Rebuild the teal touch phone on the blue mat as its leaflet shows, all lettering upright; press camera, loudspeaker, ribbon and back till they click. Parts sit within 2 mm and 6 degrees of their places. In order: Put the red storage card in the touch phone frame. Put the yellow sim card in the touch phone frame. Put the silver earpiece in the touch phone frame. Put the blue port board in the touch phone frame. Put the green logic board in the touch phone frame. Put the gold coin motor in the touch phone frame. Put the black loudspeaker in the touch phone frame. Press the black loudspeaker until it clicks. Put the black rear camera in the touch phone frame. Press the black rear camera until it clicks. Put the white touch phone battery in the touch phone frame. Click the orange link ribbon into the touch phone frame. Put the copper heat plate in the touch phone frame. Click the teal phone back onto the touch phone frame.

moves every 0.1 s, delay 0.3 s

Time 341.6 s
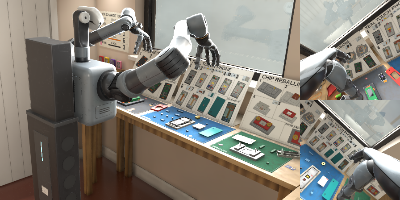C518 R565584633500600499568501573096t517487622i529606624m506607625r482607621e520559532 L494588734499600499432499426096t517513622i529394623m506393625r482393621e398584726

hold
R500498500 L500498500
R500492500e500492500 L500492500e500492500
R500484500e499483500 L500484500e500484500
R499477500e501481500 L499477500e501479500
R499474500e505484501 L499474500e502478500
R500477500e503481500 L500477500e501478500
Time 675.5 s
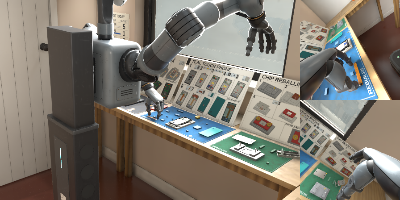C518 R605557579500600500576500565096t517487622i529606623m506607625r482607621e524527501 L511662675500600500422500563030t517485624i526422625m506456575r487460567e423562712

L498492501
L498492501
L499495500
hold
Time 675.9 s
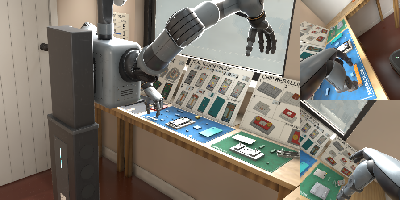C518 R605557579500600500576500565096t517487622i529606623m506607625r482607621e524527501 L509659675500600500422500563030t517485624i526422625m506456575r487460567e422561712

hold
L500502499t500503500i500497500
L500504497t500507500i501493500
L499506496t500507500
L499508495
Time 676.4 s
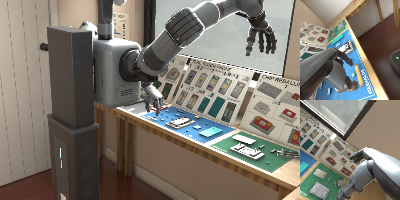C518 R605557579500600500576500565096t517487622i529606623m506607625r482607621e524527501 L509657675501600500422500563030t517485624i526422625m506456575r487460567e421560711

L500507497i500498500
L500504499
L500502500
hold
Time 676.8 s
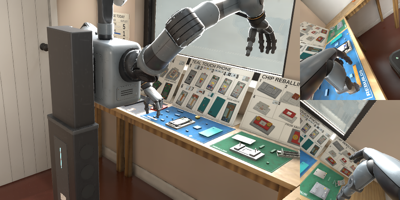C518 R605557579500600500576500565096t517487622i529606623m506607625r482607621e524527501 L509660674500600500422500563040t517492624i527416625m506456575r487460567e421562712

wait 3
L499501500
L499502500500499500500
hold
L500501500
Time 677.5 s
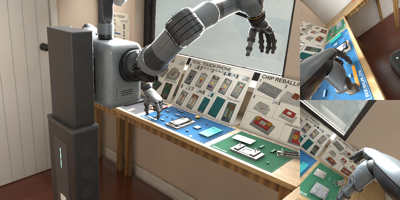C518 R605557579500600500576500565096t517487622i529606623m506607625r482607621e524527501 L509661673500600500422500563041t517493624i527415625m506456575r487460567e422562712

L500501500
L500502500
hold
L500502500
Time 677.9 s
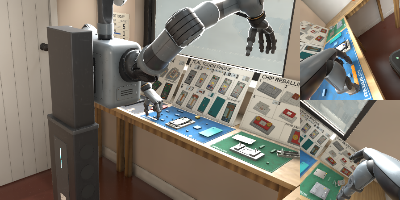C518 R605557579500600500576500565096t517487622i529606623m506607625r482607621e524527501 L509662673500600500422500562041t517493624i527415625m506456575r487460567e422563712

L500500500
hold
hold
hold
hold
